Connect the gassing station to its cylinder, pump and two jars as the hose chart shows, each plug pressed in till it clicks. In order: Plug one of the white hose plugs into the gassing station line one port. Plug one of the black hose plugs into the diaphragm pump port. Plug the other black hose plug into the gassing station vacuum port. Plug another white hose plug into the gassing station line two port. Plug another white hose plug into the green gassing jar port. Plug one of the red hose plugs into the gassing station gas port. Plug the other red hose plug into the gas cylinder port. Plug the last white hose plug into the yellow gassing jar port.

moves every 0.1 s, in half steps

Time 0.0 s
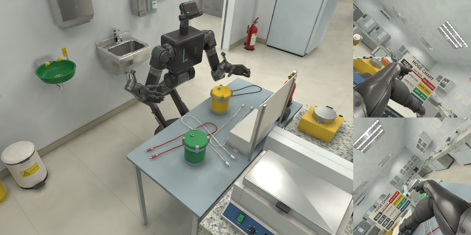C540 R483705546600495500500488401096t515488623i521606624m504606625r487607622l472604602e451771620 L601707596481493402407533516096t515512623i521394624m504394625r487393622l472396602e590772705

R503498501 L503500501
Rm500498500
Ri498500500m500481499r500489501l500498501
Ri496500500m500456485r500458494l502476507
Ri495500500m502445462r502437467l506446496
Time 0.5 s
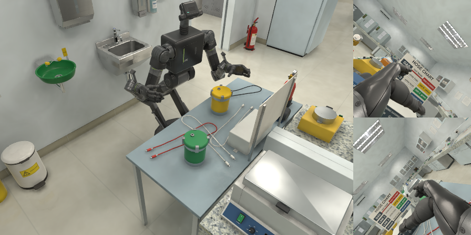C540 R483705547600495500500488401086t515488623i518605624m504571617r487576620l473588608e451771620 L601707596481493402407533516096t515512623i521394624m504394625r487393622l472396602e590772705

Rm502460457r503450448l507439468
Ri498500500m502483470l505462455
Rm501496487l501489465
Rm500499494l500500486
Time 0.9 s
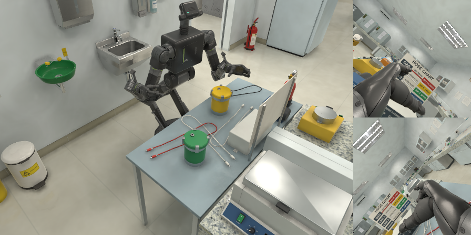C540 R483705547600495500499488401072t515488623i515605624m506544578r490539571l478538564e451771620 L601707596481493402407533516096t515512623i521394624m504394625r487393622l472396602e590772705

Rm500500495r500501495l501500495
Rl501501497 B500502504
Rr500500498l501500499 B500506514
Rr500500499l500501499 B499511528
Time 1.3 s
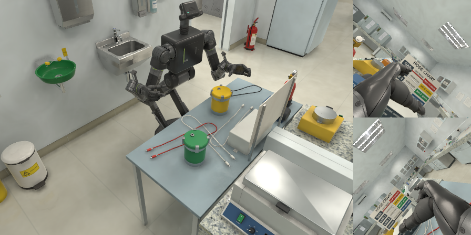C540 R487705546600495503502488401072t515488623i515606624m506544574r490540567l479538561e453771620 L604707599483493402407533514096t515512623i521394624m504394625r487393622l472396602e590772707

B498517542
B497522555
B497526565
B497529572
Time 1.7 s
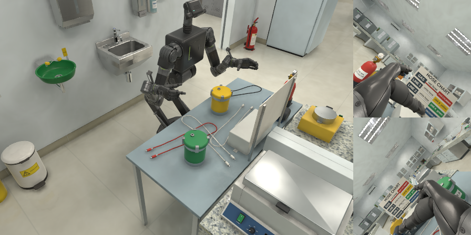C540 R516705551598495519518488402072t515488623i515606624m506544574r490540566l479539560e468771618 L622707622499493400405533499096t515512623i521394624m504394625r487393622l472396602e591772724

B496532577
B496532579
B495532580
B496530576
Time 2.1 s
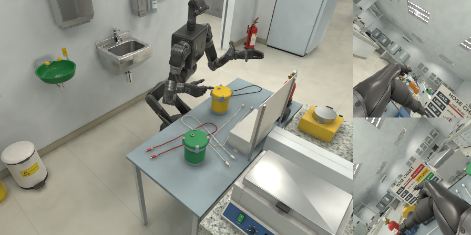C540 R553705565592495540539488409072t515488623i515606624m506544574r490540566l479539560e491771619 L641707657521493402408533478096t515512623i521394624m504394625r487393622l472396602e588772749

L499498498 B496528570
B497524561
B498520550
B499515537
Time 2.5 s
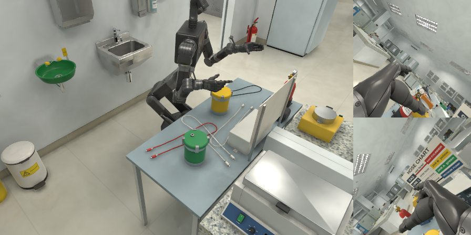C540 R578705580584495554554488416072t515488623i515606624m506544574r490540566l479539560e509771623 L650707686537493407413533463096t515512623i521394624m504394625r487393622l472396602e582772769

B499509522
R501500497
hold
hold
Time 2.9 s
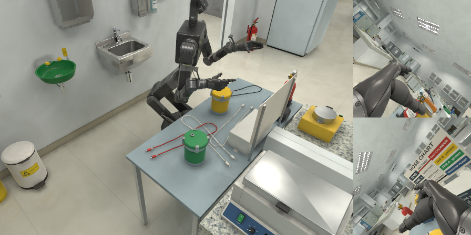C540 R581705582582495556556488418072t515488623i515606624m506544574r490540566l479539560e513771625 L650707690539493408414533461096t515512623i521394624m504394625r487393622l472396602e580772773

hold
hold
hold
hold
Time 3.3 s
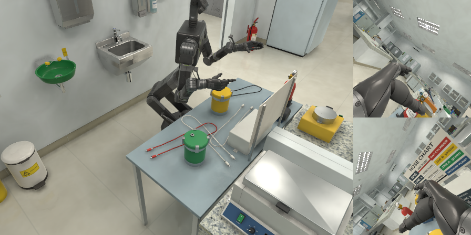C540 R581705582582495556556488418072t515488623i515606624m506544574r490540566l479539560e513771625 L650707690539493408414533461096t515512623i521394624m504394625r487393622l472396602e580772773

hold
R505484513496498506500t500501500i500499500
R508468527494498513500t500506502i500494502
R515448546489496521500t500511501i500489501
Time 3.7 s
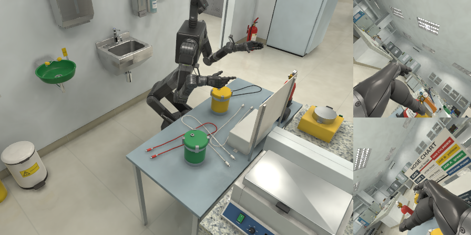C540 R582702585582501557557489419067t515491624i515602625m506544574r490540566l479539560e512769622 L650707690539493408414533461096t515512623i521394624m504394625r487393622l472396602e580772773

R523440556486494526500t500514500i500485498
R535440566483494530500t500511498i500488496
R546446568482494532500t500509493i500490489
R558464566482494532500t500511486i500489484
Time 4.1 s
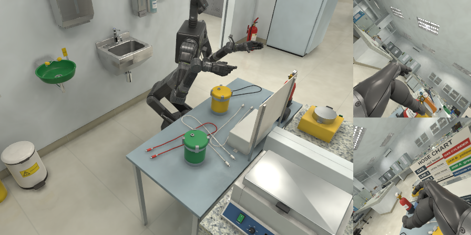C540 R589691598577525559563492422041t515507620i516583617m506544574r490540566l479539560e507757604 L650707690539493408414533461096t515512623i521394624m504394625r487393622l472396602e580772773

R567482560482492532500t501510485i501490487
R572508550480492533500t501510489i501490494
R573528541479494531500t501512495i501491499
R570546527479494531500i501495500
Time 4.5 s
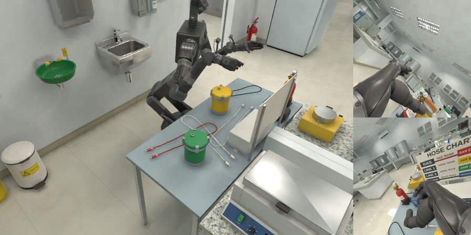C540 R602695608566549558568496426020t517522607i517570608m506544574r490540566l479539560e507737588 L650707690539493408414533461096t515512623i521394624m504394625r487393622l472396602e580772773

R569560519481494528500t500503499i500497500
R565570510481494528500
R562578505481494528500t500499500
R558582500479494529500t500501500
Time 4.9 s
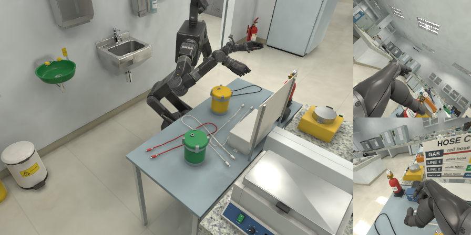C540 R614711609551568552571501430018t517523606i517569608m506544574r490540566l479539560e507720579 L650707690539493408414533461096t515512623i521394624m504394625r487393622l472396602e580772773

R552584498480494527500t500503499i501495498m500500499r500500499l500500499
R543578490481496524500t500501500i500499500m500500501r499500500e509314479
R534568488484496519500t500503499i500497499m501500500r500500499e525306499
R533568492485496518500t500501501i499502501m500500501r500500501e557338511
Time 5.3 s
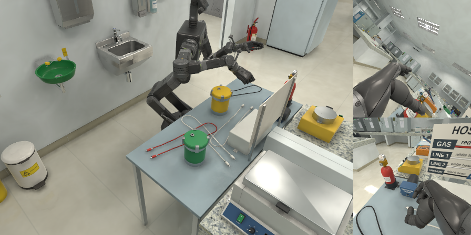C540 R622727607537582544573504432014t517526606i517566607m507544574r490540566l479539559e510686576 L650707690539493408414533461096t515512623i521394624m504394625r487393622l472396602e580772773

R537578491484496521500i500502500
R540590487483494523500l500500501
R539598485481494524500
R536600482480494522500r500500499
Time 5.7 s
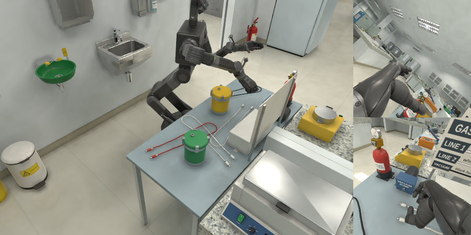C540 R629746604521591535575508434015t517526607i517568607m506544575r490540567l478539560e530667580 L651707690539493408414532461096t515512623i521394624m504394625r487393622l472396602e579772773

R534598483480494520500
R529596481482496520500e605500525
R523586483484496519500
R518572485486496514500
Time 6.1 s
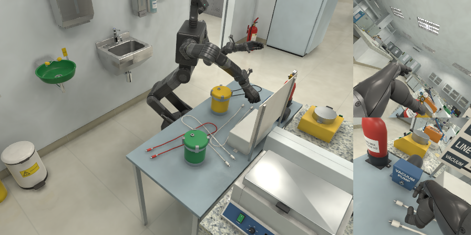C540 R634765600506597524576511436015t517526607i517568607m506544575r490540566l478539560e551666585 L651707690539493408414532461096t515512623i521394624m504394625r487393622l472396602e580772773

R512556491491498510500
R505540496493500505500
R501520497
R498504501498500501500
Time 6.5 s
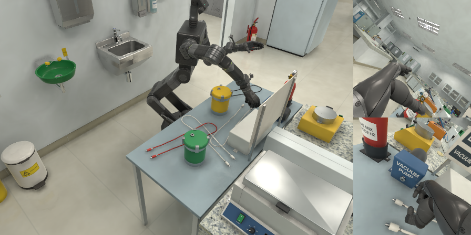C540 R635772598503598520576511436015t517526607i517568607m506544575r490540566l478539560e559670587 L651707689539493408414533461096t515512623i521394624m504394625r487393622l472396602e580772773

hold
R499496503
hold
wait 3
R500496504
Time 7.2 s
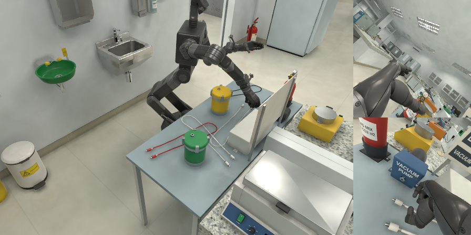C540 R635772598503598520576511436015t517526607i517568607m506544575r490540566l478539560e559669587 L651707689539493408414533461096t515512623i521394624m504394625r487393622l472396602e580772773

R500494504
hold
hold
hold
R503510509501500502500
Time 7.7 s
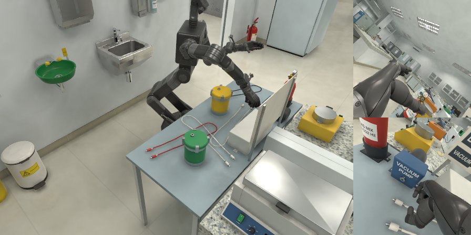C540 R635772599503598520576511436015t517526607i517568607m506544575r490540566l478539560e559669587 L651707690539493408414533461096t515512623i521394624m504394625r487393622l472396602e580772773

R508522516503500503500
R511534524503500503500
R513536523503500503500
R510536520503500503500
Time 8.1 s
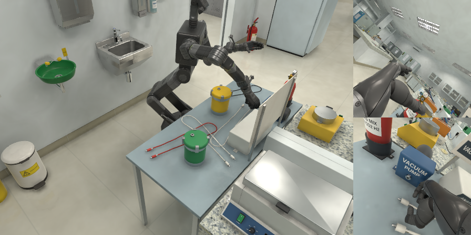C540 R637778602500598522576514436015t517526607i517568607m506544575r490540566l478539560e564673589 L651707690539493408414532461096t515512623i521394624m504394625r487393622l472396602e580772773

R507528514
R503520509
R500510504500500500500
hold
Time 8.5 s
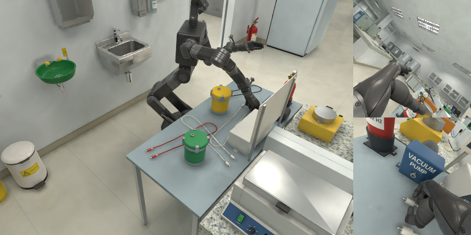C540 R638783604500597523576515437015t517526607i517568607m506544575r490540566l478539560e568676589 L651707689539493408414533461096t515512623i521394624m504394625r487393622l472396602e580772773

R499498503
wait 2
R499498503
R499500503
R499502503
R500502500
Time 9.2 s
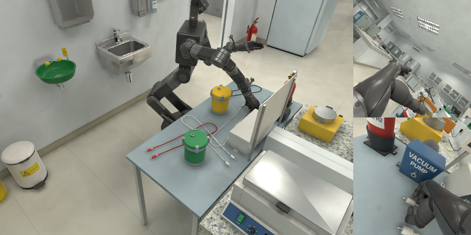C540 R638784604500597523576515437015t517526607i517568607m506544575r490540566l478539560e568676589 L651707690539493408414533461096t515512623i521394624m504394625r487393622l472396602e580772773

R501502502
R499502503
R499502503
hold
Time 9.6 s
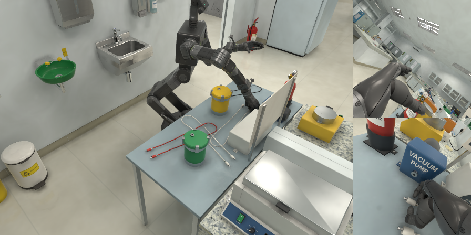C540 R638785604499597523576515437015t517526607i517568607m506544575r490540566l478539560e568677589 L651707690539493408414533461096t515512623i521394624m504394625r487393622l472396602e580772773

R500500500
R499502503
R499504503
R499498503i499500501
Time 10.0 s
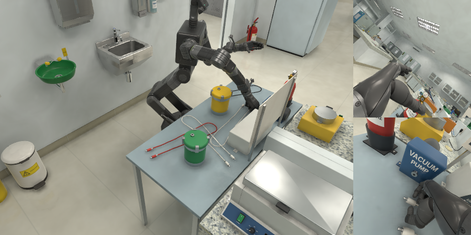C540 R638785604500597523576515437015t517526607i517568606m506543575r490540566l478539560e568678589 L651707690539493408414533461096t515512623i521394624m504394625r487393622l472396602e580772773

hold
Ri499501502
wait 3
R498502501t501502500i500498501
R498504501t501505499i501495500
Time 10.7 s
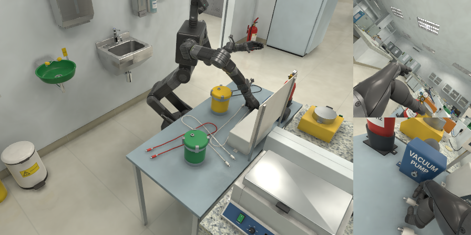C540 R638785604500597523576515437014t517526607i517567608m506543575r490540566l478539560e568677589 L651707690539493408414533461096t515512623i521394624m504394625r487393622l472396602e580772773

Ri501495500
R497504503t500503500i500495500
Rt500502500i500496500
Ri500496500
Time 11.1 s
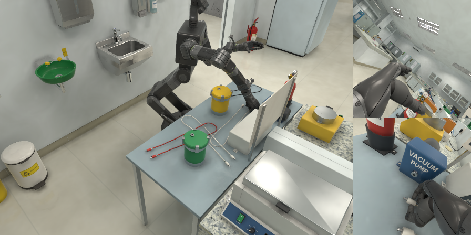C540 R638785604500597523576515437006t517531606i518561607m506543574r490540566l478539560e568678589 L651707690539493408414533461096t515512623i521394624m504394625r487393622l472396602e580772773

Rt500502500i500496501
Rt500503500i500496500
Rt500502499i500497499l500500499
Rt501511494i502490494m500500497r500500498l501501498
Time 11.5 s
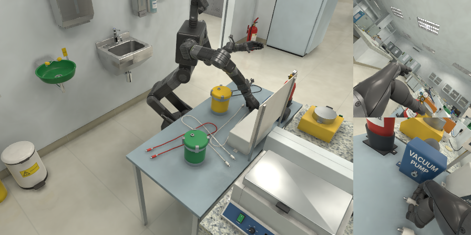C540 R638785604500597523576515437003t517533606i518559608m506543574r490540566l478539559e568678589 L651707690539493408414533461096t515512623i521394624m504394625r487393622l472396602e580772773

Rt502518489i503484489r500500497l501500497
R497492503501502502500t503520488i504482487m500500497r500500497l501500497
R494472502501506502500i504481488m500500497r500500497l501500497
R493450498503514501500t502518490i503482489m500500497r500500497
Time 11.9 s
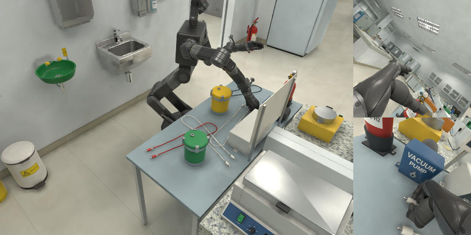C540 R637782604500597523574516435001t518535605i519558607m506544570r490540562l479539556e568676590 L651707689539493408414532461096t515512623i521394624m504394625r487393622l472396602e580772773

R486436490503526503500t501514493i502485492m500500497r500500497l500500498
R479434482504534505500t501509496i502490495m500500497r500500497l500500498
R469438473506536504500i502490494m500500497l500500498
R462444465505538502500t501512494i501487492m500500497r500501497l500501498
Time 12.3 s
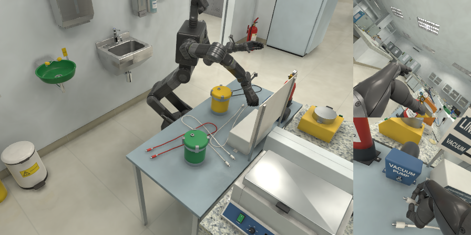C540 R633770600504596527557520420001t518535606i520558608m506544566r490540559l479539553e561667589 L651707690539493408414533461096t515512623i521394624m504394625r487393622l472396602e580772773

R456450461505538502500t502514493i502485491m500500497l500501498
R454456457505538502500t502516491i501484489
R452464456506538504500t503518489i501482487m500501498r499501499l500501499
R451472454506538504500t503520488i503481486
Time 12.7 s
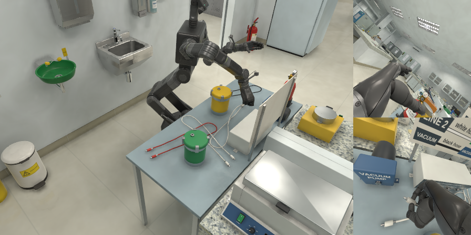C540 R624762590510595528533524409001t518535606i519558608m506544563r490541556l478541551e550663585 L651707689539493408414533461096t515512623i521394624m504394625r487393622l472396602e580772773

R448478453505538502500i504481486m500501499r500502499l500501499
R448482451506538500500t503518489i504482487
R448486451506538500500t502514493i503486491m500501499l500501499
R448492451507538502500t501510495i502489493r499501499e447518483
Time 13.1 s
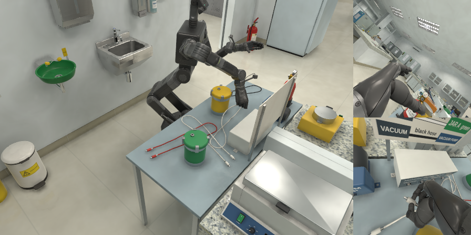C540 R614759580518594529508528404002t518535606i518558608m506545562r490543556l478542550e538664582 L651707690539493408414533461096t515512623i521394624m504394625r487393622l472396602e580772773

R450498450504538500500t501508496i502491494e450522485
R450502450504540500500
R450506450506538500500
R450510450506538498500m500500501
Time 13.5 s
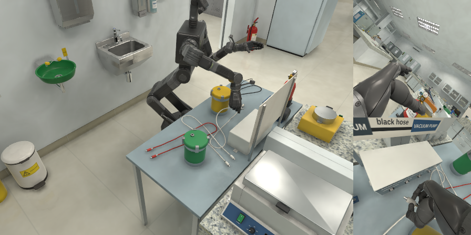C540 R604760569526593528482533407002t518534606i518558608m506546562r489543555l478542550e528668579 L651707690539493408414533461096t515512623i521394624m504394625r487393622l472396602e580772773

R449518448506538498500
R452522450504538499500
R452528452506540498500
R457532452503540497500
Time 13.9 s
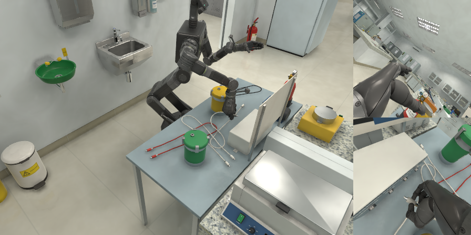C540 R594765559535591523458537417002t518534606i518558607m506546563r489543555l478542550e519675577 L650707690539493408414533461096t515512623i521394624m504394625r487393622l472396602e580772773

R462538454503538497500
R470538460503534497500
R481536466503530497500
R492530473504524499500
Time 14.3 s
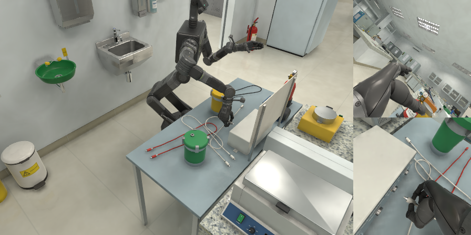C540 R589773550541590517441540430002t518534606i518558607m506546563r489543555l478542550e517681576 L650707690539493408414533461096t515512623i521394624m504394625r487393622l472396602e580772773

R503524480502516499500
R508514488500510500500
R507506495
hold
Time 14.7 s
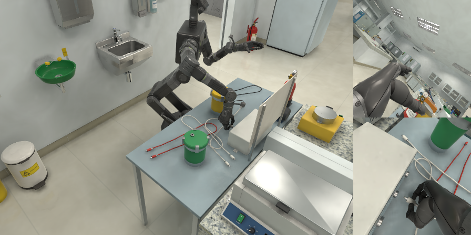C540 R590776548542589515437541434002t518534606i518558607m506546563r489543555l478542550e522681575 L651707690539493408414533461096t515512623i521394624m504394625r487393622l472396602e580772773

hold
hold
R503498501500498500500
R506500498500496500500
R507502495500494500500
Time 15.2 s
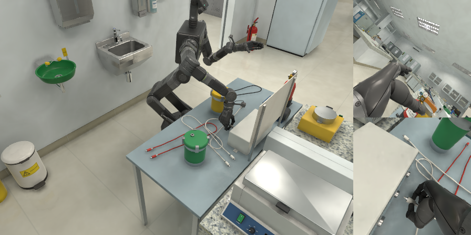C540 R591776547542589515438541433002t518534606i518558607m506546563r489543555l478542550e522681575 L650707690539493408414533461096t515512623i521394624m504394625r487393622l472396602e580772773

R509502495501492502500
R509502495503492501500
R509500495
R507500495500498500500
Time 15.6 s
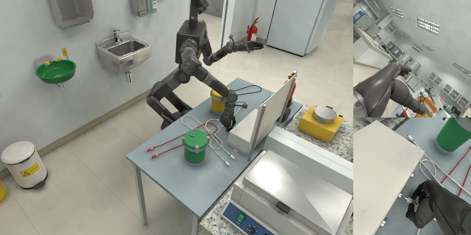C540 R593777546541589518441541431002t518534606i518558607m506546563r489543555l478542550e525681575 L651707690539493408414533461096t515512623i521394624m504394625r487393622l472396602e580772773

R509498495
R509498495
R508496493t500508497i502490494r500500501l501500501
R509496495500502500500
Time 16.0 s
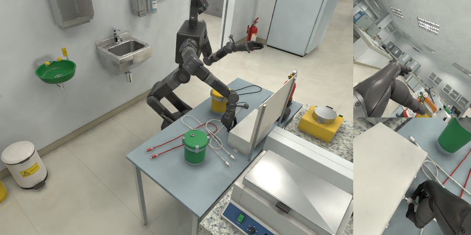C540 R594777545541590518441541430003t518534606i518558608m506546563r490543556l478542551e527680576 L651707690539493408414533461096t515512623i521394624m504394625r487393622l472396602e580772773

R509496495501506502500
R509498497t501511495i503488492
R508496497500504500500t502513494i503486491
Rt502515493i503484490
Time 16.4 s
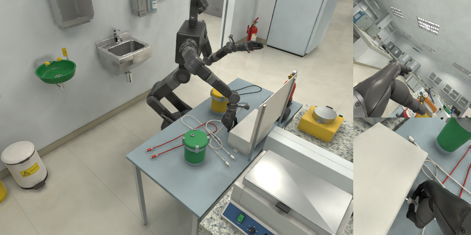C540 R595777544540590517438541433002t517534606i518558608m506546563r490543556l478542551e530680576 L650707690539493408414533461096t515512623i521394624m504394625r487393622l472396602e580772773

Rt503517492i504483488
Rt503519490i504481486
Rt503519489i504480485
hold
